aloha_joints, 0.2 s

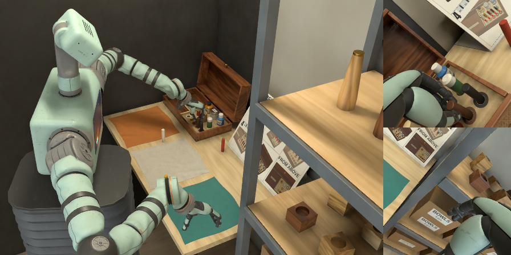R joints 34 81 -44 135 63 -73 81, 400 -258 202, 0 0 -100, 99 17 0, 81, tips 13 -10 103, 18 89 104, 3 90 105. L joints 11 76 -33 96 49 -40 64, 448 484 76, 6 -1 -100, -97 -22 -5, 4, tips 13 -28 104, 18 -49 105, 4 -42 103. Torso joints 297. Base. Camera 313 -1149 1218, 5 81 -59, 100 -6 0
[0.190, 1.328, -0.571, 1.671, 0.853, -0.698, 1.115, 0.05, 0.013, -0.028, 0.104, 0.018, -0.049, 0.105, 0.004, -0.042, 0.103, 0.597, 1.411, -0.765, 2.359, 1.107, -1.280, 1.418, 1.00, 0.013, -0.010, 0.103, 0.018, 0.089, 0.104, 0.003, 0.090, 0.105, 0.297, 0.000, 0.000, 0.000]

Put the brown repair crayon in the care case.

[0.190, 1.323, -0.573, 1.665, 0.849, -0.694, 1.112, 0.00, 0.016, -0.038, 0.101, 0.017, -0.038, 0.101, 0.004, -0.042, 0.103, 0.597, 1.411, -0.765, 2.359, 1.107, -1.280, 1.418, 1.00, 0.013, -0.010, 0.103, 0.018, 0.089, 0.104, 0.003, 0.090, 0.105, 0.297, 0.000, 0.000, 0.000]
